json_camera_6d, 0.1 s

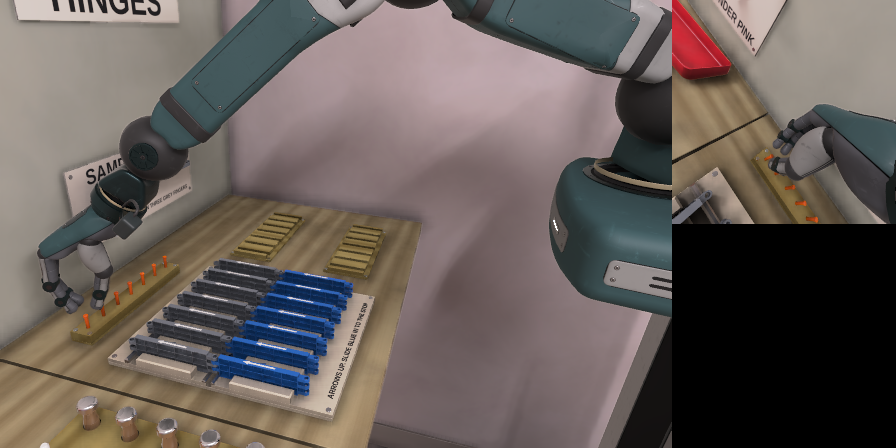R -337 103 599, -4 91 41, -100 -3 -4, 14, tips 15 32 124, 24 61 126, 7 61 125. Base. Camera 414, 4 -91 -41
{"arm": {"position": [-0.337, 0.103, 0.599], "rotation": [0.025, 0.414, -0.910, -0.999, -0.028, -0.040], "gripper": 0.014, "thumb": [0.015, 0.032, 0.124], "index": [0.024, 0.061, 0.126], "middle": [0.007, 0.061, 0.125]}, "base": [0.000, 0.000, 0.000]}

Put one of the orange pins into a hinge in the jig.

{"arm": {"position": [-0.337, 0.108, 0.601], "rotation": [0.026, 0.413, -0.910, -0.999, -0.028, -0.042], "gripper": 0.014, "thumb": [0.015, 0.032, 0.124], "index": [0.024, 0.061, 0.125], "middle": [0.006, 0.062, 0.125]}, "base": [0.000, 0.000, 0.000]}
